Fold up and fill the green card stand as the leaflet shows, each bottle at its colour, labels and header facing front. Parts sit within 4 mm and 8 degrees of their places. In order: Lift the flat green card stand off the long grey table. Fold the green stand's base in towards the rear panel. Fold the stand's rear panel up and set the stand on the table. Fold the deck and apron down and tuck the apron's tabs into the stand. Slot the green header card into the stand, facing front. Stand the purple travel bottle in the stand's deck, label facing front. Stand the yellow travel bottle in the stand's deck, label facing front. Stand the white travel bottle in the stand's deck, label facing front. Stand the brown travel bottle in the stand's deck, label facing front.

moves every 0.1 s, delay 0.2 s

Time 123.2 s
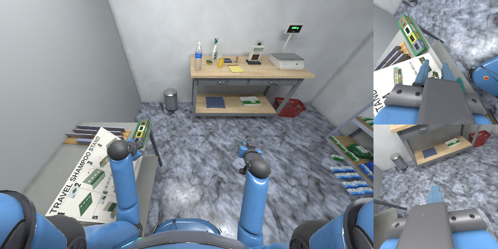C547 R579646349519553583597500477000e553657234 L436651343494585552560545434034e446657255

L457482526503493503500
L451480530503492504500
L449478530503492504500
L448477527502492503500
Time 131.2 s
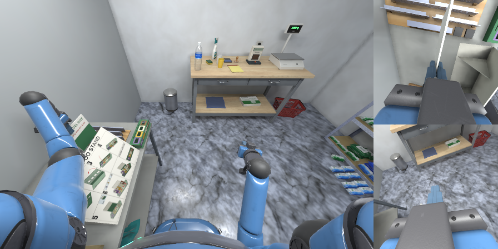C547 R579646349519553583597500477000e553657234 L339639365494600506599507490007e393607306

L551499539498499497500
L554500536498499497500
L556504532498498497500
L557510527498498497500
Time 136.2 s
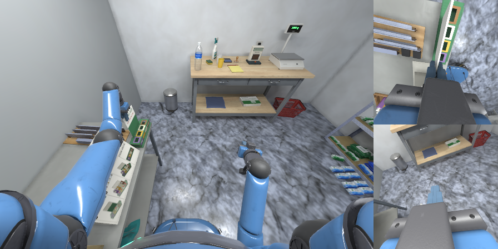C547 R579646349519553583597500477000e553657234 L400651399500600500600500495007e423604324

L500504500
L501505499
L502505499500500501500
L502505500
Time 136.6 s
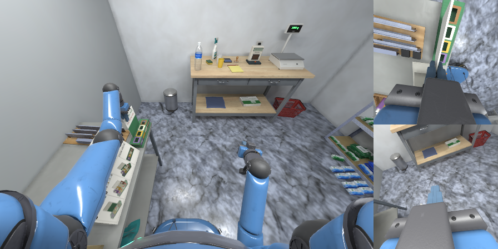C547 R579646349519553583597500477000e553657234 L399652399500600500600500495007e423604324

L502504500500500501500
L502504500500500502500
L502504500
L502505499500500501500
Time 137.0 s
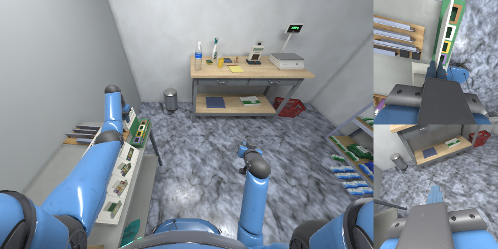C547 R579646349519553583597500477000e553657234 L400655399499600500600501495007e423606323

L502505499
L501505500
L500505500
L500505500
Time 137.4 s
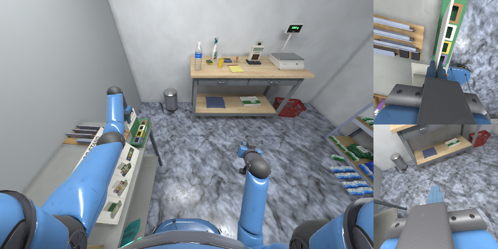C547 R579646349519553583597500477000e553657234 L401657399497600500600503495007e425607323

L500506500
L500506500
L500505500
L500505500
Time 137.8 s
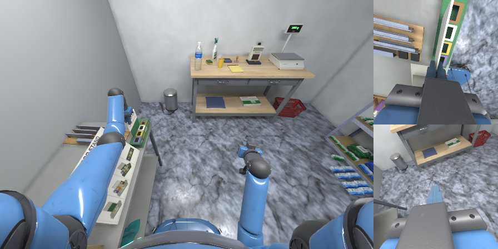C547 R579646349519553583597500477000e553657234 L401660399497600500600503495007e425608323

hold
L500502499
hold
hold
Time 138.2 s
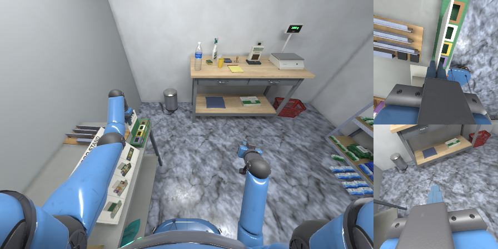C547 R579646349519553583597500477000e553657234 L401661400497600500600503495007e425608323

L500501500499500500521
hold
hold
hold
hold
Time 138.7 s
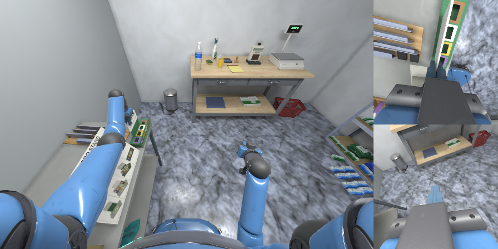C547 R579646349519553583597500477000e553657234 L401661400497600500600503495010e425608323

hold
L500491499
L500475499
L498466498500500500510
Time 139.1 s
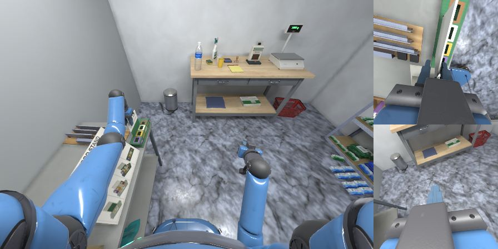C547 R579646349519553583597500477000e553657234 L401662399497600500600503495028e425608323

L493470497499501499500
L484481493498503497500
L471495486496506494500
L459506479496509492500
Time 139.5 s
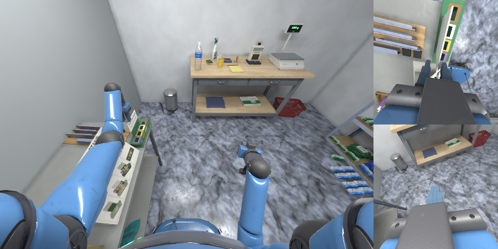C547 R579646349519553583597500477000e553657234 L400650399497600499600503494028e423605324

L451510472497511491500
L449513466499511492500
L451513462502511493500
L454513458503511493500
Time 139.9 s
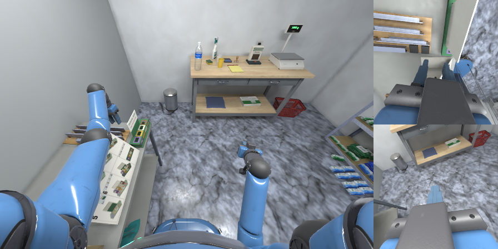C547 R579646349519553583597500478000e553657234 L383651390508599494598491482038e412601321

L457513456504511494500
L458512455505510495500
L459511454504510495500
L459510453504510495500
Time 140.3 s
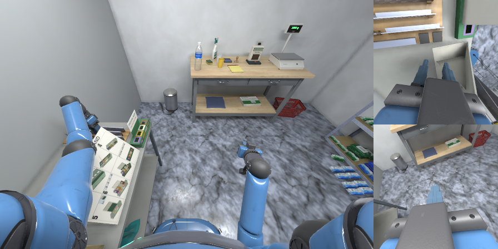C547 R579646349519553583597500478000e553657234 L362656372518598496592482465038e399607310

L460509452505510494500
L461508451505509495500
L462507450505509496500
L465507448505509497500
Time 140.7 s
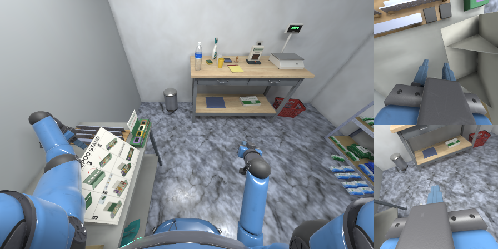C547 R579646349519553583597500478000e553657234 L344661351526597500584477450038e388611298

L467507446505508499500
L469508445505508500500
L470507444505508500500
L472506443504507500500
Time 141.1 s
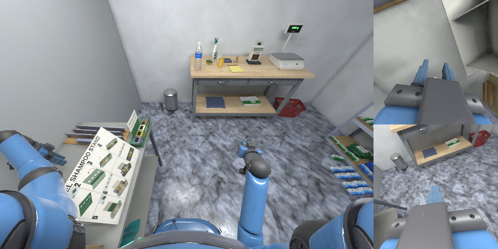C547 R579646349519553583597500478000e553657234 L328665328531595504575478438038e379611285

L473505442504507501500
L474505442505507502500
L476504441505506502500
L479502440505505503500
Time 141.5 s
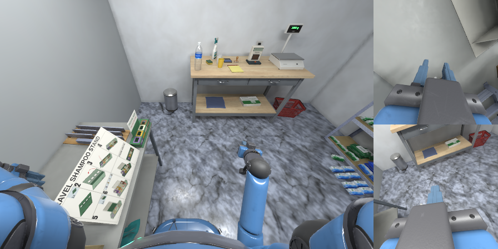C547 R579646349519553583597500478000e553657234 L316668303531595507568483428038e372611272

L482502439505505505500
L486502444504504507500
L490500456503502507500
L495500470502502505500
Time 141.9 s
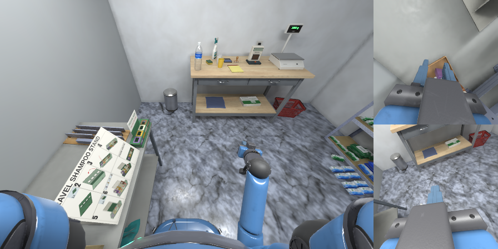C547 R579646349519553583597500478000e553657234 L306669276528595513562492422038e369611257

L498500487501501503500
hold
hold
hold
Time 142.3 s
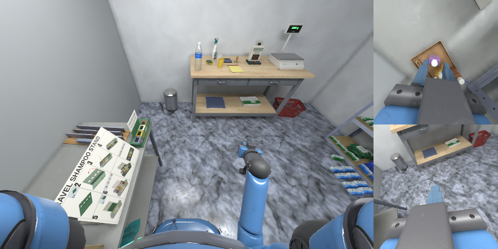C547 R579646349519553583597500477000e553657234 L303669263521597516560500420038e370616249

hold
L499508499
L497516499
L497518499
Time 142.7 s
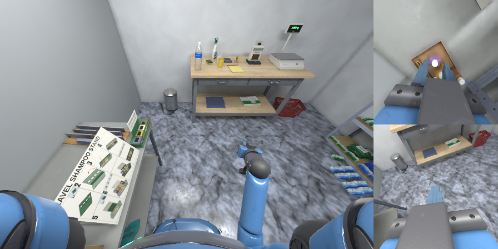C547 R579646349519553583597500477000e553657234 L303669263521597515560500420038e371616249

L499516500500500500476
L500510500
hold
hold
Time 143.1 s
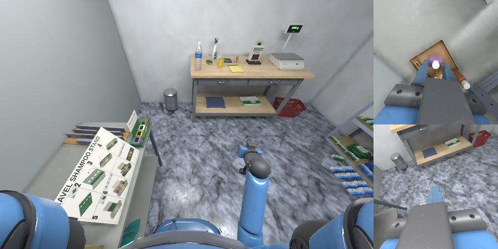C547 R579646349519553583597500477000e553657234 L302677262521597515560500420038e369614249

hold
hold
L500498501500499500500
L501487508498495499500
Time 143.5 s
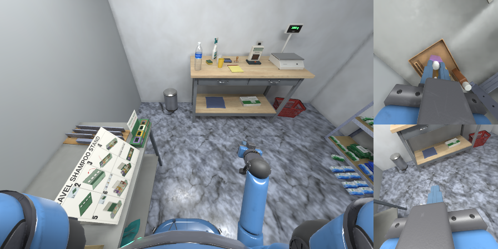C547 R579646349519553583597500477000e553657234 L302677263521597515560500420018e369614249

L502475518497491498500
L504473533494485498500
L506478548492479497500
L509483557491478497500
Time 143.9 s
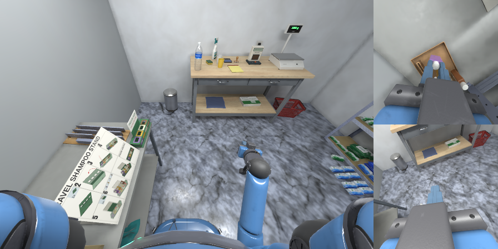C547 R579645349519553583597500477000e553657234 L302672266521597515566497425018e370614251

L512487560492480498500
L515490559493481499500
L517490559493481499500
L520490558493481500500
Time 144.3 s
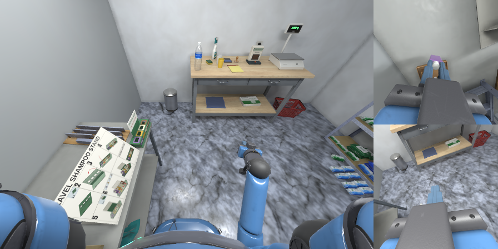C547 R579646349519553583597500477000e553657234 L306664290520598508585487449018e371613264

L522491558494481501500
L524492557495480502500
L526491557496480502500
L528491555497480503500
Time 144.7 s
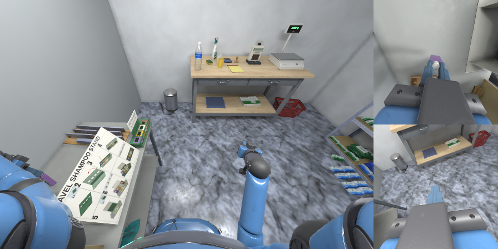C547 R579646349519553583597500477000e553657234 L315660316518598504596483478018e376611279

L529489553498479504500
L532488552498479503500
L535486551498480503500
L537485548497481503500
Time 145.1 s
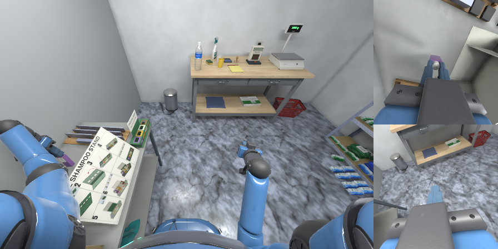C547 R579646349519553583597500477000e553657234 L327656340512599503599488509018e383611292

L539484546497482503500
L541484544498482503500
L543484541499482503500
L546486538499480504500
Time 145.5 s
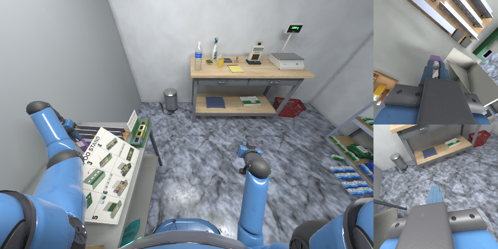C547 R579646349519553583597500477000e553657234 L343650362506600502592494538018e392609304

L549491534501477505500
L550501525504474505500
L549511515507473505500
L550520503508473504500
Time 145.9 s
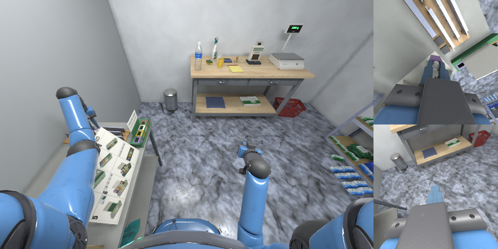C547 R579646349519553583597500477000e553657234 L363644379499600502576500564018e404609313

L552525495507474503500
L554527492504476503500
L553526494502479503500
L545525502500480505500
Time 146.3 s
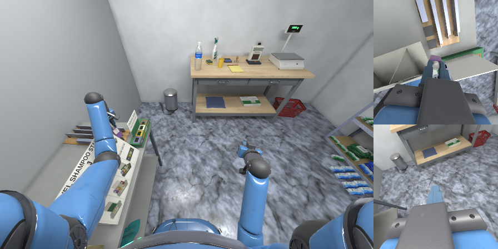C547 R579646349519553583597500477000e553657234 L386652382490599510545495589018e420626308

L534521510498481506500
L521515515497484506500
L509508516498489505500
L502503509499495503500
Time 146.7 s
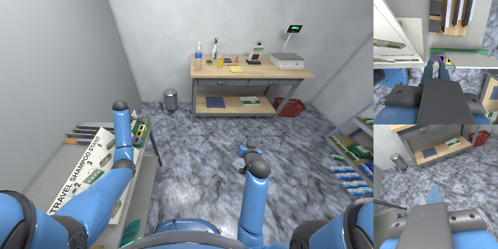C547 R579646349519553583597500477000e553657234 L406663383479598506515497599018e434633306

hold
hold
L500499499
hold
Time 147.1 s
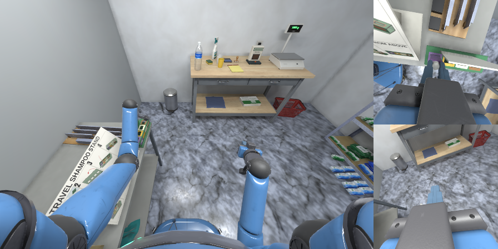C548 R579646349519553583597500477000e553657234 L408666387474596501505500600018e436629310

hold
L500503500499499500500
L500507500
L500508500499499499500
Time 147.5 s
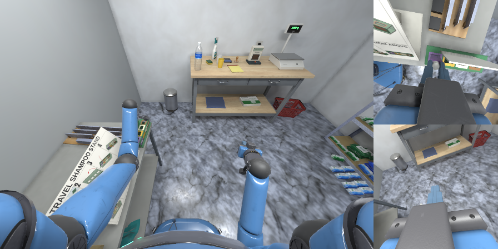C547 R579646349519553583597500477000e553657234 L408666387474596502506500600018e436629310

L501509499
L501512500500500500500
L501516500
L501517500
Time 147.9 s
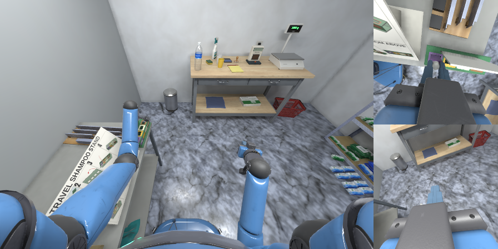C547 R579646349519553583597500477000e553657234 L408669387475597500504501600018e436629310

L501517500
L500511499
L500503499
hold
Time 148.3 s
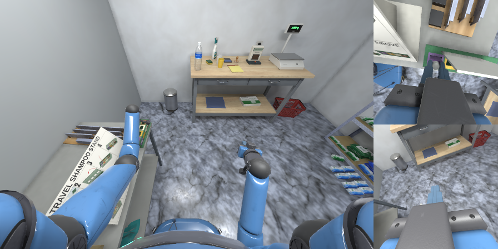C547 R579646349519553583597500477000e553657234 L409677387474597500504501600018e437630309

hold
L500500500500500500514
hold
hold
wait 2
